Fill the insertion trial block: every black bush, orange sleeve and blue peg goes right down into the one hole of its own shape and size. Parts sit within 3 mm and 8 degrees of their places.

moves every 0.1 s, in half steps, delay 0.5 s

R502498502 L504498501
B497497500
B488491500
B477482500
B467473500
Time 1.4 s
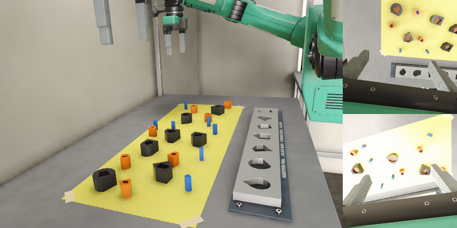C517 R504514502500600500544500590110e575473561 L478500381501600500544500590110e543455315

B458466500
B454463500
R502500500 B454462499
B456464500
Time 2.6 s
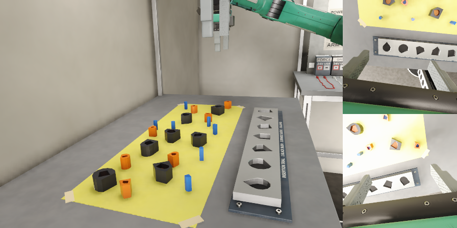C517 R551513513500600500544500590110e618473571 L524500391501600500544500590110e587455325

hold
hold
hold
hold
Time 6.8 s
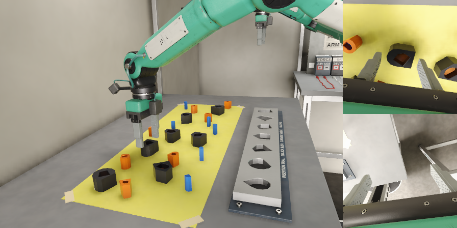C517 R609513575500600500544500590110e690489607 L480570423501600499551500586066e545474371

L502498498500500502490
L504494499500500502490
L511470504500502500490
L522442512500506500500
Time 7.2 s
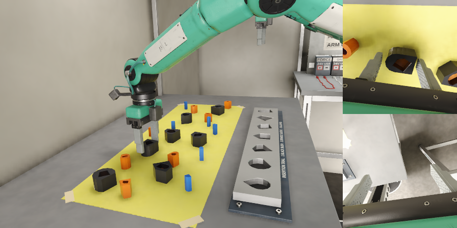C517 R609513575500600500544500590110e690489607 L479574423501600499551500586052e544476372

L552438532500514500500
L584450551500522500500
L600470564500528500500e518458509
L607486569500530498500e508476509
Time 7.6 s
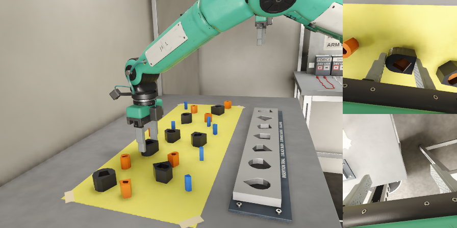C517 R608514575500600500544500590110e690489607 L480574423500600499551501586049e544476371

L612496570500532498500e501494506
L611500568502532498500
L609500566502530498500e493504519
L612500570502530498500e489506528
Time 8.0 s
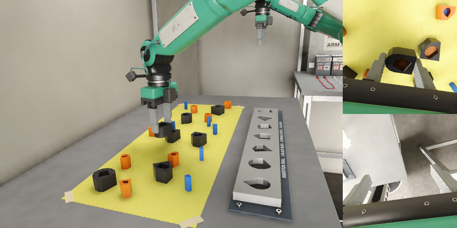C517 R609513575500600500544500590110e690489607 L490563429500600499559501581049e548468369

L610500570500530500500e489498542
L610500570500530500500e488502549
L609500568502530498500e482518548
L611502568502532498500e469550542
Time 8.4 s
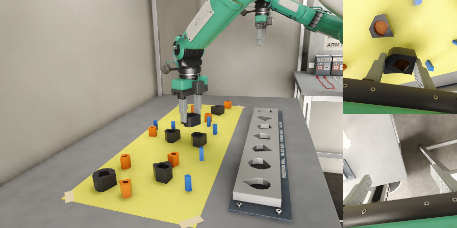C517 R608514575500600500544500590110e690489607 L515562446500600499578500563049e550463371

L607500565502530498500e455586536
L574500540502520500500e465578522
L529498513502508500500
hold
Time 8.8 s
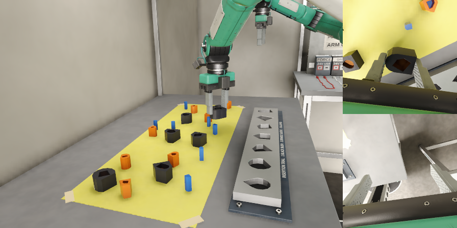C517 R609514575500600500544500590110e690489607 L538562461500600499589501545049e548463378

hold
hold
hold
hold
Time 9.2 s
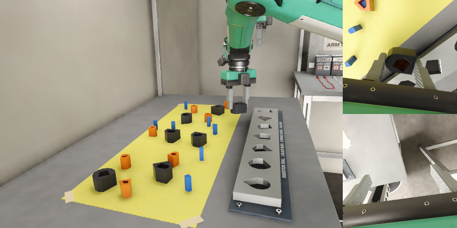C517 R608514575500600500544500590110e690489607 L555562472500600500596500529049e542475386

L500500498
hold
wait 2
L494476477500502500500
L488452453500504500500e522460452
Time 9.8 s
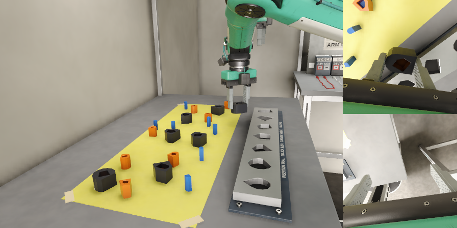C517 R609514575500600500544500590110e690489607 L556562472500600500596500528049e541476386

L479434426500506500500e533456421
L474432409498508500500e534478401
L470442394498510498500e542484389
L467456388500510498500e550488388
L469466390500508500500e548508392
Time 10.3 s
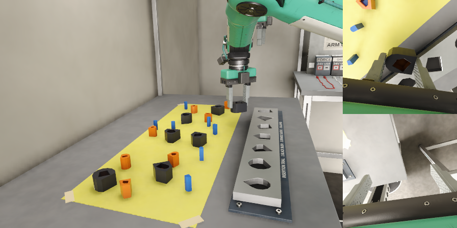C517 R608514575500600500544500590110e690489607 L555561471500600500596500527049e542476384

L472472397498506500500e542526401
L478478419498506500500e534528425
L484486442498506500500e524522451
L493492469
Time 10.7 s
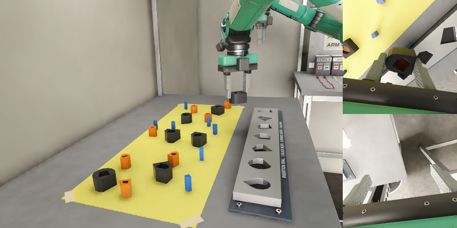C517 R609513575500600500544500590110e690489607 L549547450501600500598499521049e550469363

L498496488
hold
hold
hold
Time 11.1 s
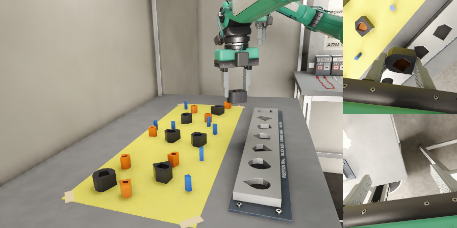C517 R609513575500600500544500590110e690489607 L544542433501600501599499516049e559472342

L502498498
L501496496500498500500
L498496490
L496494487500498500500
L495494481500496500500e510494490
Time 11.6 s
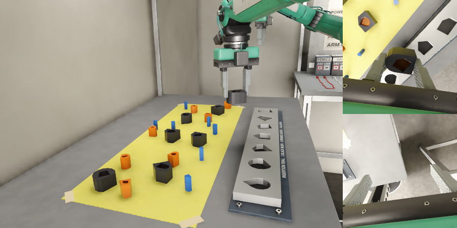C517 R608514575500600500544500590110e690489607 L543541429501600500599499515049e561474339

L494492477e514490487
L494490475500494502500e516494485
L491490469500494500500e517498483
L490490465500494500500e521498480
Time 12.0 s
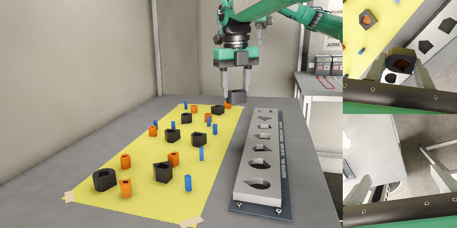C517 R608514575500600500544500590110e690489607 L542541428501600500599499516049e562474338

L492488463500492500500e523496478
L491488459498490500500e524498476
L493488457498492500500e526498475
L492488455500492500500e528502473
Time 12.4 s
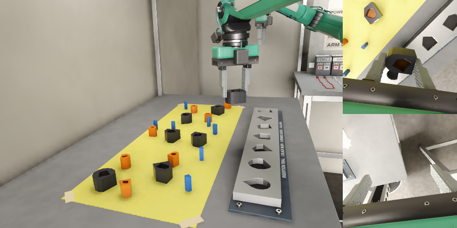C517 R609514575500600500544500590110e690489607 L540539423501600500598499520049e565474335

L494488452500490502500e530502473
L495492450498490500500e530504473
L495494450498492500500e530506473
L498494452500492500500e530508475
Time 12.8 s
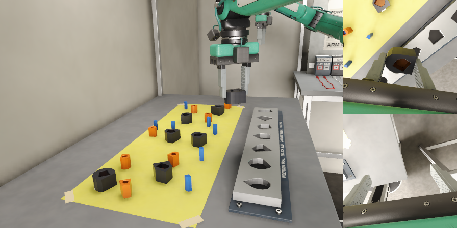C517 R608513575500600500544500590110e690489607 L538538416501600500597499525049e570473329

L500496453500490500500e530508475
L502498453498490500500e527512477
L502500455498492500500e527512477
L505504457500492500500e528516477
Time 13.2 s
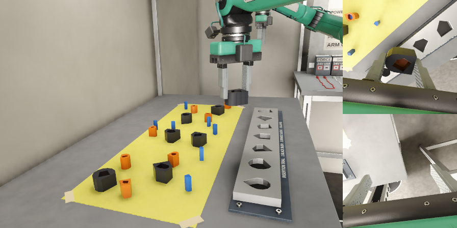C517 R609514575500600500544500590110e690489607 L537536405501600500595499532049e577475323

L507508458500494500500e527516479
L508514462498496500500e521524480
L511520468e513546480
L510522478e499578482
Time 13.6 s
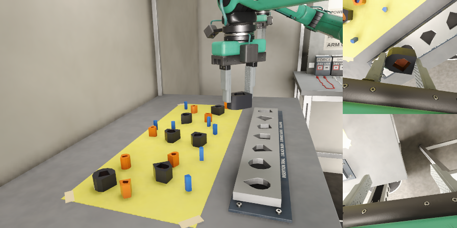C517 R608513575500600500544500590110e690489607 L536535396501600500593499537049e583478316

L508520488e492582487
L507514493500502500500e493556495
L507508493e489566498
L506502499e479588506
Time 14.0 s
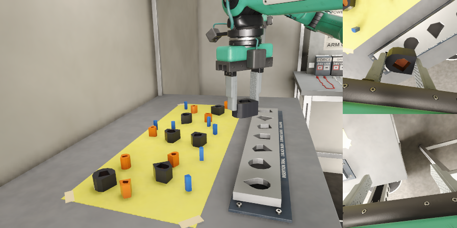C517 R608513575500600500544500590110e690489607 L537537388501600500591499541049e589484311

L505504503500502500500e481558507
L505508503500504500500e494516501
Re498502498 L505510505500504500500e498498500
L508512509500506500500e494508501
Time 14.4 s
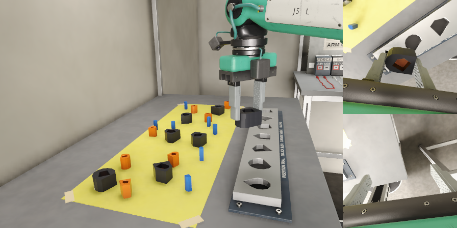C517 R608513575500600500544500590110e690489607 L538542385501600500591499540049e589500308

L504510513500508502500e489516504
Re498498498 L503512518500510500500e484518511
L503510520500510500500e480518512
L504506524500512500500e474520515
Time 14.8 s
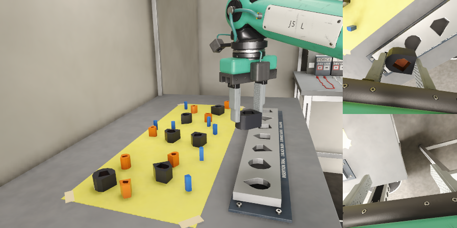C517 R608514575500600500544500590110e690489607 L538544386501600500592499539049e586510309

L504506526500512500500e474514515
L502504526500512502500e474508517
L503502528500512502500e474506517
L503500528500514500500e473508519
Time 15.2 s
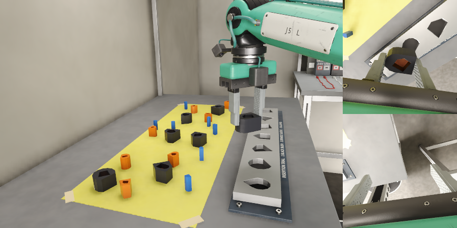C517 R608514575500600500544500590110e690489607 L539546389501600500594499533049e585511310

L502498526502514500500e475502519
L500498526502512500500e476498516
L500494524500512500500e475498519
L502494522500512500500e477494518
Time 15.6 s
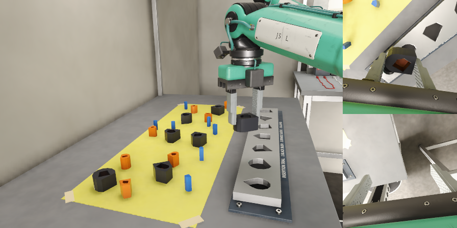C517 R608513575500600500544500590110e690489607 L539548395500600500597500524049e580514313

L503494520500510500500e480492516
L503492520500510500500e480492516
L501492518500510500500e480492516
L501494516500508502500e486490511
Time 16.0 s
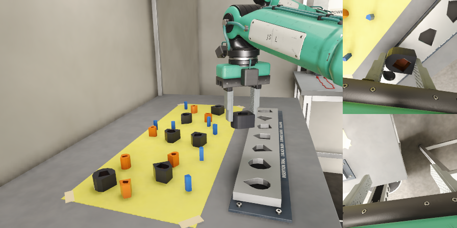C517 R608513575500600500544500590110e690489607 L539548400500600500599500515049e575514316

L500492512500508502500e488492510
L502492512500508500500e487492508
L502494510e489492506
L501494508502504500500
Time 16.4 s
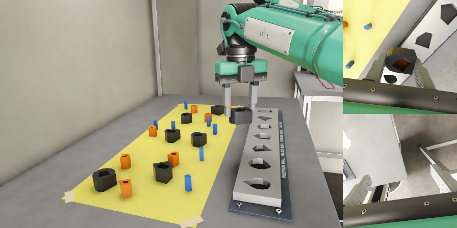C517 R608513575500600500544500590110e690489607 L539546405501600500600500507049e571512319

L503494506
L503494504500502500500
hold
L502498500500502500500
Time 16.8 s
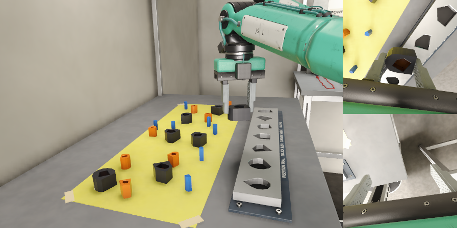C517 R608513575500600500544500590110e690489607 L539546408500600500600500501049e569510321

L502498500
hold
hold
hold
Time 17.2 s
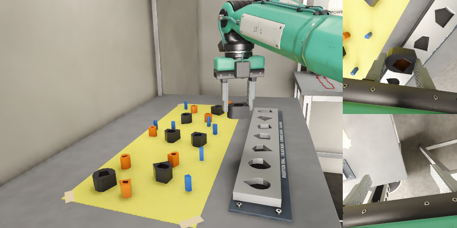C517 R608513575500600500544500590110e690489607 L539545409500600500600500499049e568510322

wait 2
L504498501
hold
L502498500
hold
L505498503
L520502531
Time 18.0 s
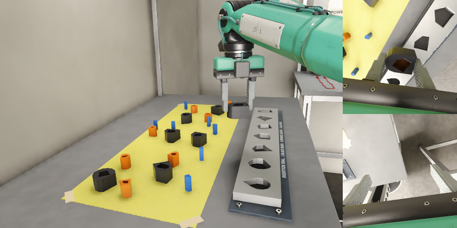C517 R608513575500600500544500590110e690489607 L539545409500600500600500499049e568510322

L537506565e455498544
L553512594e435498570
L563514609e426502588
L569514616500500500500e421506607
L567512616
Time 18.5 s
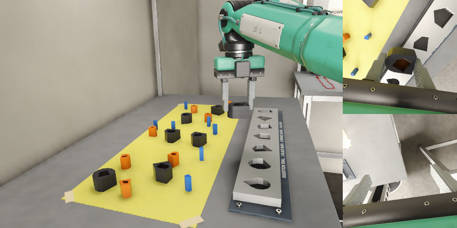C517 R608513575500600500544500590110e690489607 L540545410500600500600500499049e568510322

L566512614
L566516612
L566516614500502500500
L566516614e463502648
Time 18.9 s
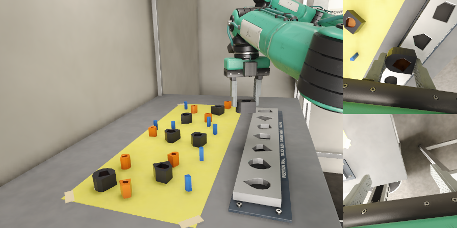C517 R608514575500600500544500590110e690489607 L551548430500600500600500499049e556510336

L564518613
L564524613
L563530607
L557534598
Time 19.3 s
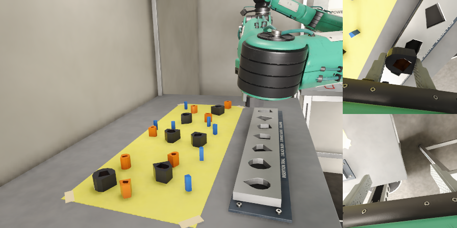C517 R608513575500600500544500590110e690489607 L565551454500600499600500499049e541511362

L543540574
L526540544
L511528518
hold
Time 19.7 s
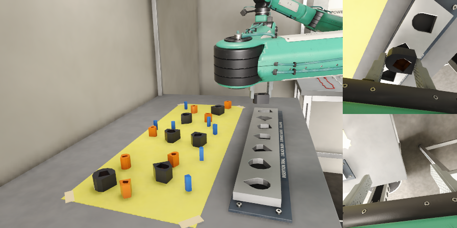C517 R609514575500600500544500590110e691489607 L578556479500600499600500498049e535513394

L500498498500500500500
hold
L502500498
L503506491500502500500
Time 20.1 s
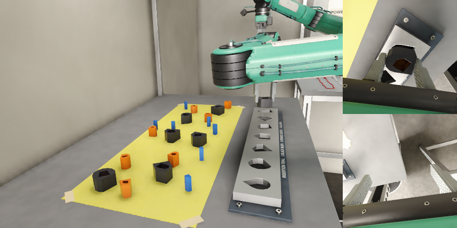C517 R609514575500600500544500590110e690489607 L587564493500600499600500498049e537517414

L504512487502504500500
L502512489
L501510496
L502512498
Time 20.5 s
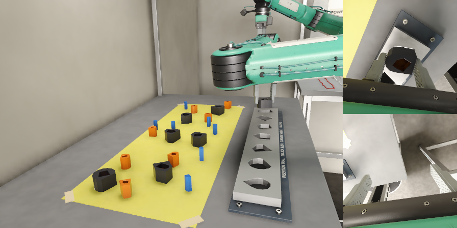C517 R609513575500600500544500590110e690489607 L587565493500600499600500498049e537518415

L502514498
L502518498
L500522498
hold
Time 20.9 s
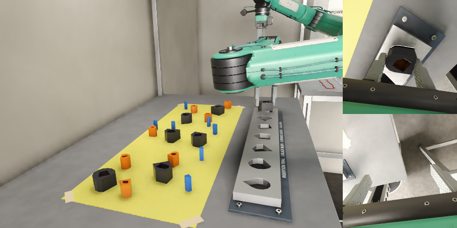C517 R609514575500600500544500590110e691489607 L587567492500600500600500496049e537520413

L500502498
hold
hold
L500502498500500500510
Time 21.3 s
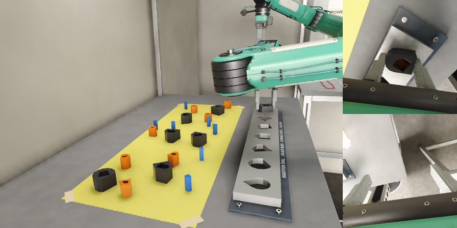C517 R609514575500600500544500590110e691489607 L587570492500600500600500496049e537522413

hold
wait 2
L499484496500502500500e498486498
L500458498500504500500e496472501
L489450504500522500500e496468501
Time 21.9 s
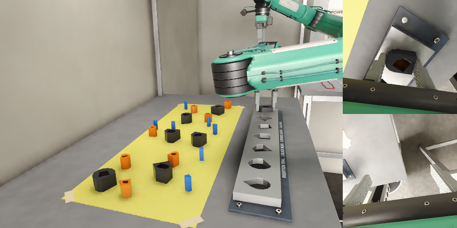C517 R609514575500600500544500590110e690489607 L587571492500600500600500496055e537522413

L473462511500548500500
L458478515500570500500
L450490519500584500500
L447496519500590500500
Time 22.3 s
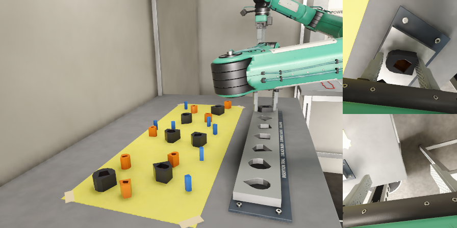C517 R609514575500600500544500590110e690489607 L587571492500600499600500496059e537522413

L447498519500592500500
L447500519502590500500e500492498
L447500519502590500500
L447500519502592502500
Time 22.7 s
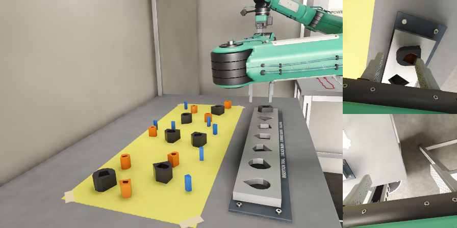C517 R609514575500600500544500590110e690489607 L582563494500600499594500465059e537516413

L447500521500592502500
L447500521500592502500
L447500519500590500500
L448502517500590500500e502496510
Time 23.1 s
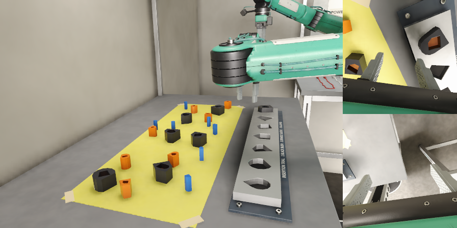C517 R609514575500600500544500590110e690489607 L570563499500600499553499415059e537515412

L450504519502586500500e502496510
L458510515502574502500e502498510
L469516511502554502500
L483514505500532500500
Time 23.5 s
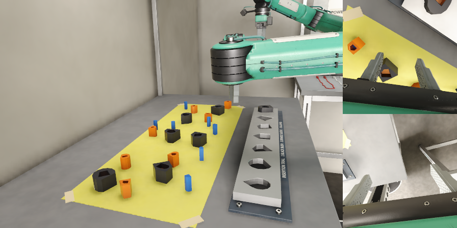C517 R609514575500600500544500590110e691489607 L560563503500600499497499400059e537514414

L494506499500514500500
L500500498
hold
hold
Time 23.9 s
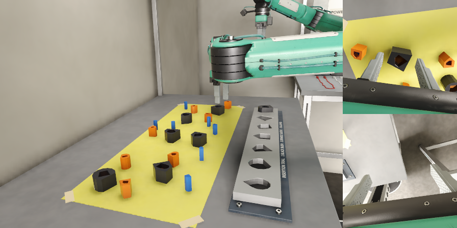C517 R609514575500600500544500590110e691489607 L548565508500600499433499426059e537514416

hold
hold
L501498496
hold
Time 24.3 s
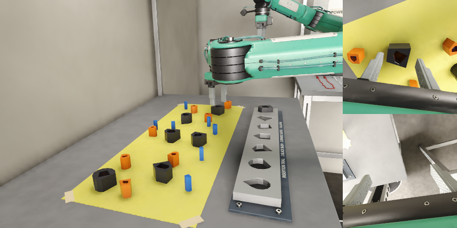C517 R609514575500600500544500590110e691489607 L546567509500600499423500436059e537514416

L499498496
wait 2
L504502501
L505506505
L505516503
L502522500
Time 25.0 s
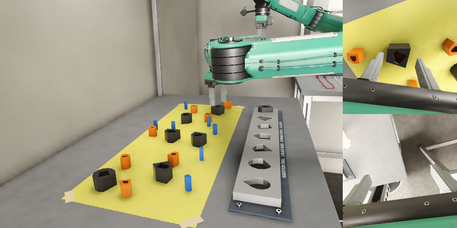C517 R609514575500600500544500590110e691489607 L545567509500600499423500436059e537514416

L502524498
L500520498
L500514498
L502506498500500500460
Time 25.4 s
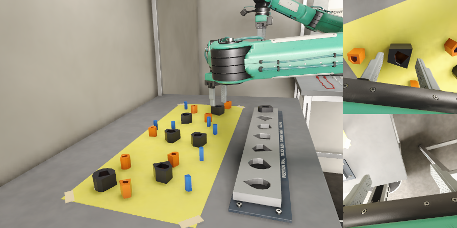C517 R609514575500600500544500590110e691489607 L546568510500600499423500436059e537515417

L502502498500500500460
L502498498500500500460
L502498498500500500490
L503496495500500500490
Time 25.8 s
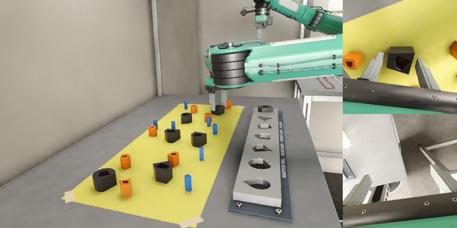C517 R609514575500600500544500590110e691489607 L546573510500600499423500436059e538518417

L510482488500490500490
L518466477502476500500
L539464455500452500500
L558470433500430500500e492490451
L568478421500418500500e492492443
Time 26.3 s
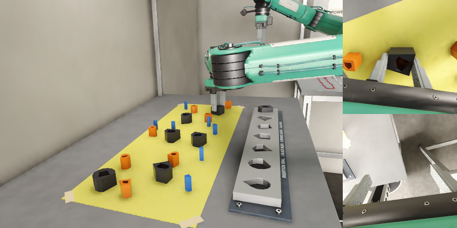C517 R609514575500600500544500590110e691489607 L546574510500600499423499436042e538518417

L571482417500412500500
L575486416498410498500
L575488416498410498500
L570490421498416498500
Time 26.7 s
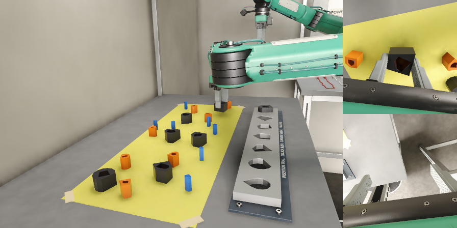C517 R609514575500600500544500590110e691489607 L550569505500600499436500423042e537517413

L563496428500422500500
L549506445500440500500
L534514462500460498500e503506481
L517510481498480498500
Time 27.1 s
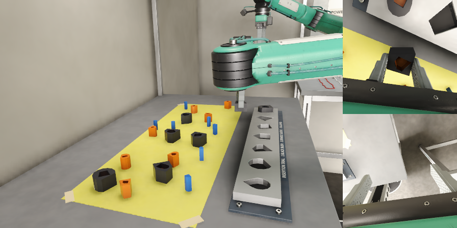C517 R609514575500600500544500590110e691489607 L565565488500600500494500400042e535516400

hold
hold
hold
L499504496502500500500
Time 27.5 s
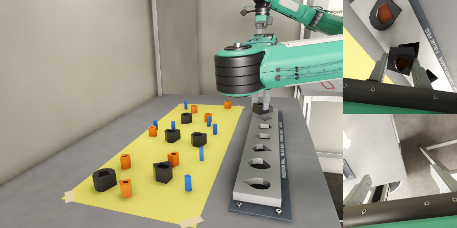C517 R609514575500600500544500590110e691489607 L577564475499600500543500410042e535517392

L499510496
L499514496502500498500
L502516498
L502520498
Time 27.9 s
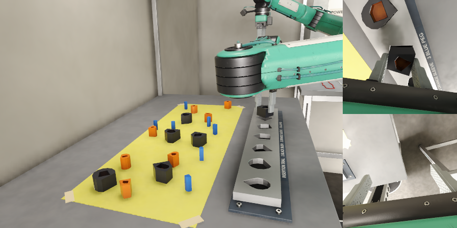C517 R609514575500600500544500590110e691489607 L580566472500600499555499416042e536517391

L502524498
hold
L502502498
hold
